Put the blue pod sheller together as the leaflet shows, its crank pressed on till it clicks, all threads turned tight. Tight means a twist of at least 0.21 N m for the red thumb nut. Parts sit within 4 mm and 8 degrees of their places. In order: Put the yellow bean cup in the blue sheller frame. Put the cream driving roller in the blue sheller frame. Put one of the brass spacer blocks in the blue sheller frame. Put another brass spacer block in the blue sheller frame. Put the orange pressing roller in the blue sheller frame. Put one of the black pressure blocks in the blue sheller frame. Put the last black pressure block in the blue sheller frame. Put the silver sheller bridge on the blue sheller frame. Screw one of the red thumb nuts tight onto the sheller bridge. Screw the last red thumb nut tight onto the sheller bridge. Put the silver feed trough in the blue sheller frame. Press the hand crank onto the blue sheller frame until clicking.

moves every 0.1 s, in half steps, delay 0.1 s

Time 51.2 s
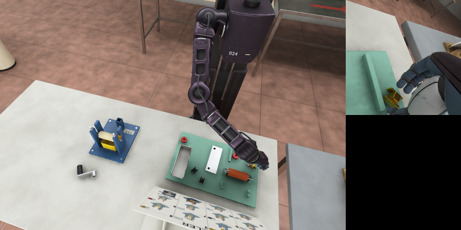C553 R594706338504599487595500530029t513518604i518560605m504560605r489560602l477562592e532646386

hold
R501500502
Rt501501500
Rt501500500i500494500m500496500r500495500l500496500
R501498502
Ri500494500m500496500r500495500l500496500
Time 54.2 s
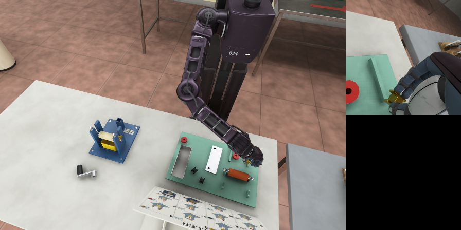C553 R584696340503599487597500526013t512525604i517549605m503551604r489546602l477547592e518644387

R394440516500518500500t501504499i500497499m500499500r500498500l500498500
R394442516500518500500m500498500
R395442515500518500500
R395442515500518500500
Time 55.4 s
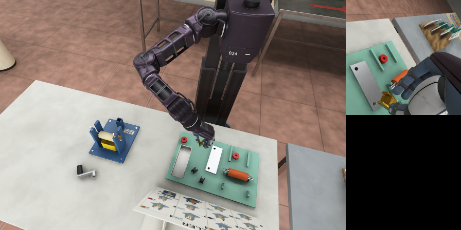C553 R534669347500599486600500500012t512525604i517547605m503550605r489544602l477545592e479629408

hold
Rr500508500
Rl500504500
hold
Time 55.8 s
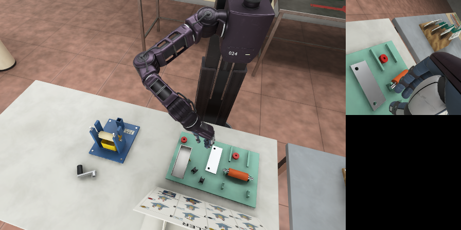C553 R534669347500599486600500500013t513526604i517552605m503552605r489551602l477553592e479629408

hold
hold
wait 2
Rt500494502i500507502m500496497r500498499
Rt500484502i498520502m501486485r501488491l502494498
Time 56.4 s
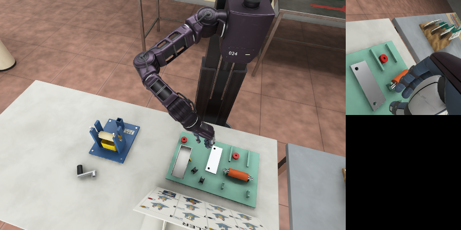C553 R534669347500599486600500500013t512527604i517552605m503552605r489553602l477555592e479629408

Rt500471500i497528500m501484470r502479474l506481485
Rt500469498i496527497m501490466r502483462l506478471
Ri498519496m501497473r501493465l502486465
Ri498510497m501501487r500502481l501496473
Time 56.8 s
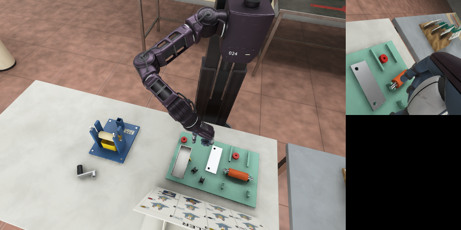C553 R534669347500599486600500500043t512501606i515579607m504536577r491533577l481536578e479629408

Rm500500494r500501494l501501486
Rm500500498r500500498l501500497
Rt500499500r500500498l500500498
R504504500492500495500t500512501i499487502r500500497
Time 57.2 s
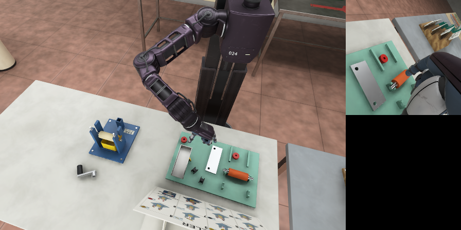C553 R534669347500599486600500500060t512490603i513589604m505536563r491533558l482532551e479629408

R512516500470500483500t500515501i499482502e479514537
R518526502449500473500i500484501r500500499
R519528504441502467500t500510500i500489500
R518528502438504464500t500511500i500491500
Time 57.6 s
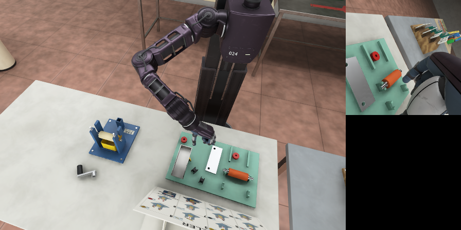C553 R536672346510594467599490501039t512503605i512573606m505536562r491533556l482532550e476632415

R519530500440508463500t500505500i500495500
R521534499443514460500t500503500i500496500
R522538498447520458500t500503500
R518544498452530459500
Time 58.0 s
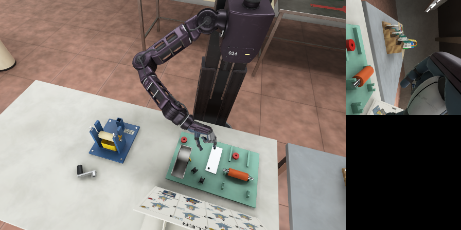C553 R541678345529566431593464506027t512511605i512565605m505536562r491533556l482532550e476646430

R517550501464546463500t501500500i500498500
R515552505480558473500t501505499i501493499m500500499r500501499l501500499
R510548508498562489500t500502500i500499500m500501500r500501500l501500500
R505540508514564503500i500501500
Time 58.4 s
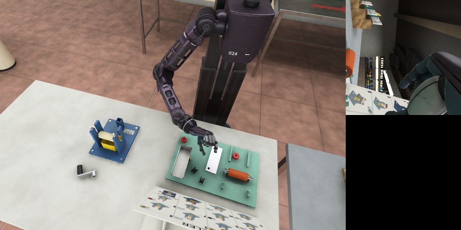C553 R543687344518539410581442491023t513514605i513562605m505536562r491534556l482532550e497673447

R501528509526562514500m500500501
R494520509530560521500i500502500
R488522510534556530500
R490524511537552535500
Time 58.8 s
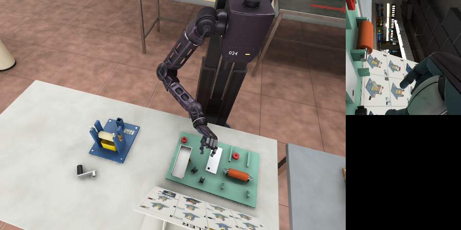C553 R541694346475551418572453449022t513515605i513563605m505537563r491534556l482532550e498673448

R492524510539548539500
R491524508539546539500
R488526503537540538500e583530466
R486530500531532533500e588532486
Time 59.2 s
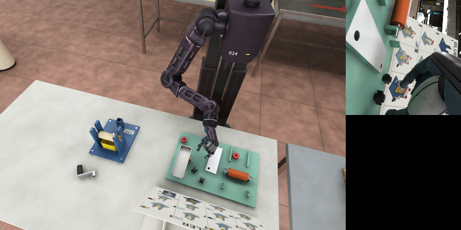C553 R538699349436557449556489418022t513515605i513564605m505536563r491534556l482532550e506677439

R482532498516518518500e562522508
R483528496e531512515
R489516498
R497506499
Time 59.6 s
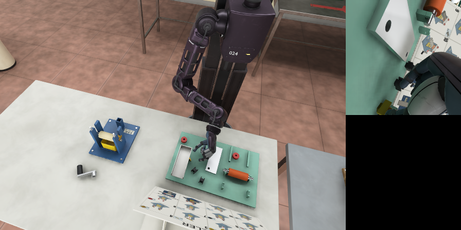C553 R534705350422553467543509410022t513515605i513564605m505536563r491534556l482532550e519681438

hold
hold
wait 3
R503498498
hold
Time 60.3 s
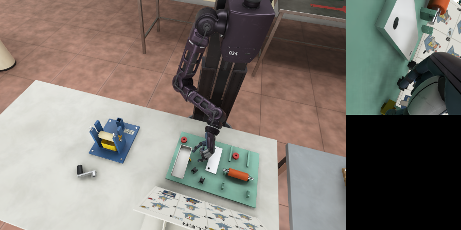C553 R533706350422553467543508410022t513515605i513564605m505536563r491534556l482532550e519681439

hold
R503500501
hold
R494502499
R482504495
R474506493
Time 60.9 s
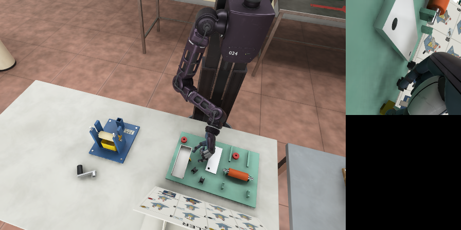C553 R533706349422553467543508410022t513515605i513564605m505536563r491534556l482532550e519681439

R473506491
R472508490
R475508490
R484506494
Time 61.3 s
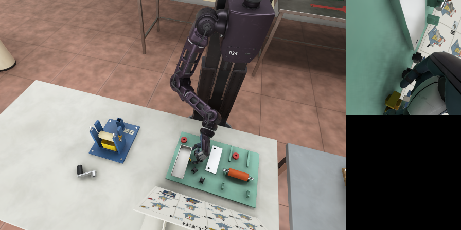C553 R527708347422553467543508410022t513515605i513564605m505536563r491534556l482532550e515680438

R493502497
hold
hold
Rt500506500i500495500
hold
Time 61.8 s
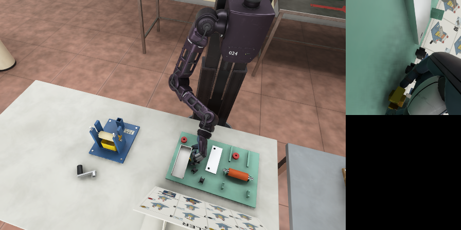C553 R525709347422553467543508410022t513515605i513564605m505536563r491534556l482532550e514680438

Ri500495500
Rt500501500
Rt500505499i500495499m500500499r500500499l500500499
Rt500501500i500499500r500499500l500501500
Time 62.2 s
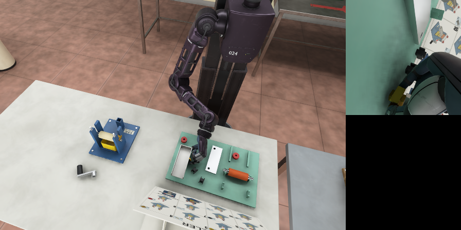C553 R525709347422553467543508410014t513521605i513559605m505536563r491534556l482532550e514680438

Rt500505499i500495499r500500499l500500499
Rt501509498i501492498m500500498r500500498l500500498
Rt501512497i501489497m500500497
Rr500500498l501500498
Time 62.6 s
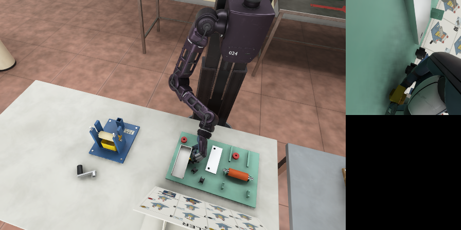C553 R525709347422553467543508410008t513525604i513555605m505536561r491534555l482533549e514680438

Ri501491498m500500497r500500498l501501498
Rt500508498m500500497r500500498
Rt500507498i501493498r500500498l500500498
R507498503t500503499i501496499m500500497r500500498l500500498
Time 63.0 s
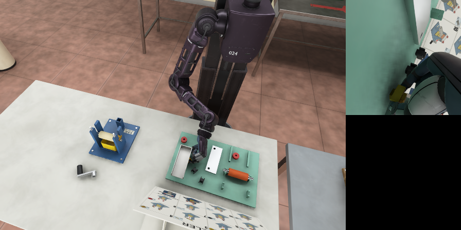C553 R525709347422553467543508410006t513526604i513553605m505536558r492534552l483534547e514680438

R520496509502504499500t500502500i500498500r500500498
R534496512501506497500t500501500i500499500m500501499r500501499l500501499
R545496514498510497500t500501500i499500500m500500501l500500501
R546498516498512497500t500501500m500500503r500501501e553516509
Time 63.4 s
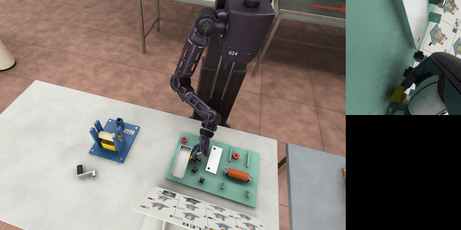C553 R528708348422554469541508409008t513525604i513554605m505537555r492534550l482534545e517681438

R546500516498512497500t500500499i501500500m500500503r500500502l500500502e557514511
R543502515498512497500t500499500i501500500m500500503r500500502l500500502e555512512
R539502513498510497500m500500503r500500502e547508510
R531504511499506498500t500502500i500498500
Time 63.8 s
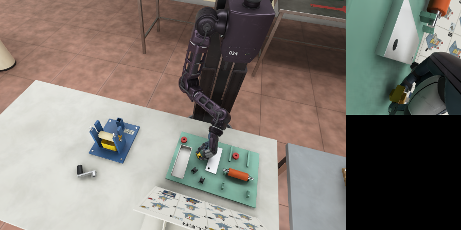C553 R537708351421555475534505406009t513524604i513555605m505537558r492534552l482534547e528684440

R519502507t500507499i500494499m500500499r500500499
Rm500500497r500500498l501500498
Rt500505499i500495499
Rt500503499i500497499r500500498
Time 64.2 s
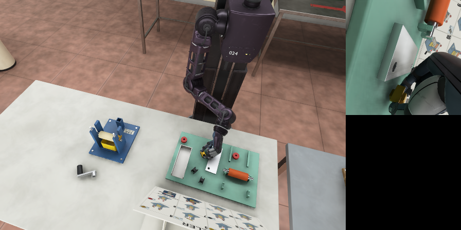C553 R541709353420556477531505405007t512526604i513554605m506536558r492535552l482534547e533684441

Rt500502500i500498500r500500499
Rt500501500i500499500m500500501r500500501l500500501
Rt500499500i500502500
Rt500497500i500504500
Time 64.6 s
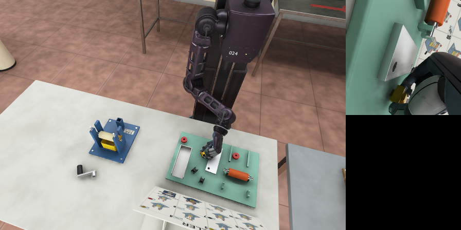C553 R541709353421556477531505405008t512525604i513555605m506536557r492534550l482534546e533684441

Rt500493500i500507500m500500501
Rt500489500i500510500m500500502r500500502l500500501
Rt500492500i500506500m500500503l500499502
Rm500500503
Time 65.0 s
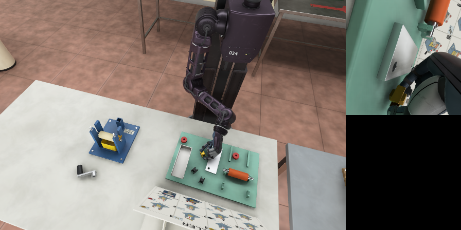C553 R541709353421556477531505405018t512519605i513561605m506536558r492534552l482534547e533684441

Rm500500503r500500502l500499502
hold
hold
Rr500499501l500500501
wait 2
R503486501
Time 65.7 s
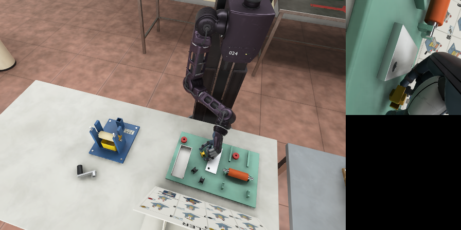C553 R541709353421556477531505405024t512514604i513564605m506536562r492534555l482532550e533684441

R500472500501498497500
R498466501504484488500
R497468502509468480500
R495474503514456474500
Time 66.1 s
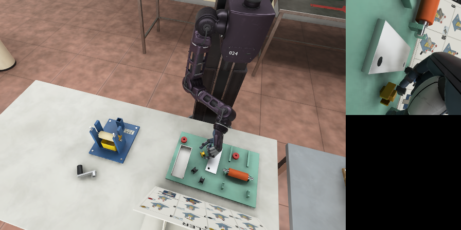C553 R541704353424559474536505407024t512514604i513564605m506536562r492533555l482532550e530684441

R495480503515452471500
R498486501511466481500
R500494500
hold
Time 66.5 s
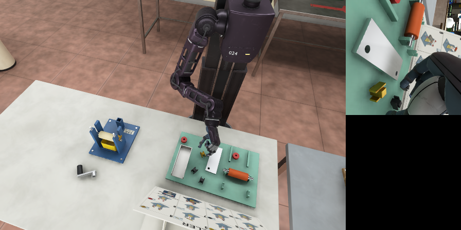C553 R541700353445574460562504422024t512514604i513564605m506536562r492533555l482532550e515681442

R503500501500500500500
hold
hold
Rt501497501i500504501m499500504r500500501
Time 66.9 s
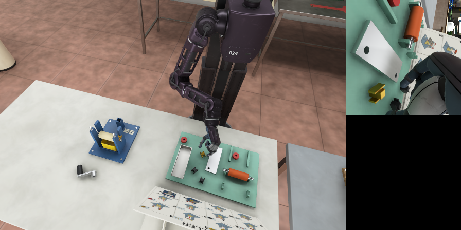C553 R541700353446574460563504422024t512514604i513564605m506536562r492533555l482532550e514680442

Rt500490501i501512501m499501517r499499511l501499505
Rt500482500i503518500m498519535r498509533l501501522
Rt500479498i505518499m498547538r497539545l497521539
Ri504514498m499546526r498554535l493550532
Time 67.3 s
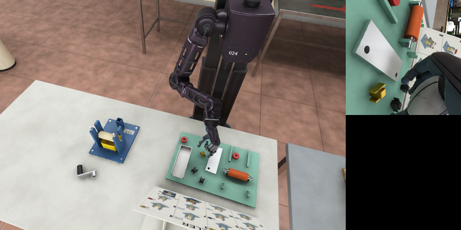C553 R541700353446574460563504422039t512505606i514576606m504538580r491532568l483531557e514680442

Rm500535508r499548514l493553514
Rm500517500r501521501l495537497
Rm500508499r500510498l500513495
hold
